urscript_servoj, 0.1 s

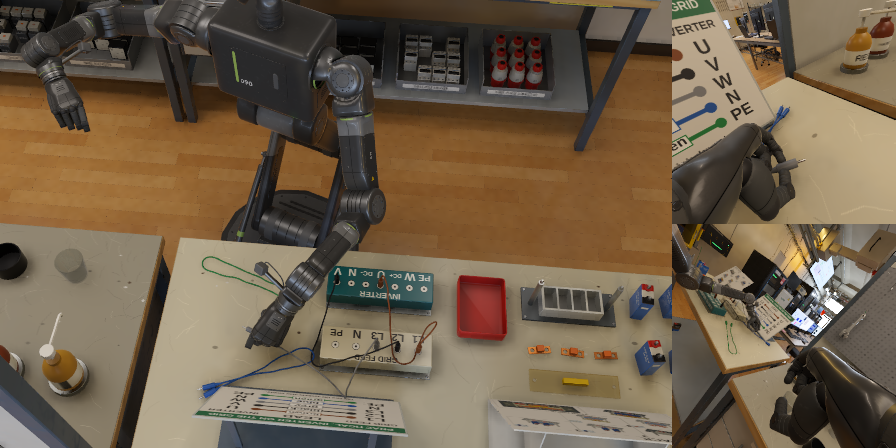R joints -14 67 37 113 118 -71 -43, 358 -354 252, 24 35 -91, 52 74 42, 10, tips 18 29 106, 17 65 108, 6 43 74, -10 40 66, -22 39 60. L joints 35 24 -13 77 45 -67 14, 598 234 37, 0 -42 -91, -100 -1 0, 1, tips 17 -35 106, 19 -57 107, 6 -45 62, -10 -43 55, -22 -42 51. Torso joints 369. Base. Camera 1183 707 1716, -48 -21 -85, -42 91 1
servoj([-0.2493, 1.1676, 0.6411, 1.9654, 2.0611, -1.2322, -0.7476]) # right
rq_move(227) # right
set_thumb([0.018, 0.029, 0.106]) # right
set_index([0.017, 0.065, 0.108]) # right
set_middle([0.006, 0.043, 0.074]) # right
set_ring([-0.010, 0.040, 0.066]) # right
set_little([-0.022, 0.039, 0.060]) # right
servoj([0.6118, 0.4172, -0.2219, 1.3390, 0.7799, -1.1679, 0.2523]) # left
rq_move(251) # left
set_thumb([0.017, -0.035, 0.106]) # left
set_index([0.019, -0.057, 0.107]) # left
set_middle([0.006, -0.045, 0.062]) # left
set_ring([-0.010, -0.043, 0.055]) # left
set_little([-0.022, -0.042, 0.051]) # left
set_torso([0.369])
set_base([0.000, 0.000, 0.0000])

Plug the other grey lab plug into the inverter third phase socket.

set_thumb([0.017, 0.029, 0.106]) # right
set_index([0.018, 0.065, 0.107]) # right
servoj([0.6095, 0.4244, -0.2209, 1.3505, 0.7854, -1.1715, 0.2440]) # left
rq_move(255) # left
set_thumb([0.018, -0.041, 0.102]) # left
set_index([0.020, -0.051, 0.104]) # left
set_ring([-0.011, -0.043, 0.055]) # left
set_little([-0.021, -0.041, 0.052]) # left
set_base([0.000, 0.000, -0.0002])
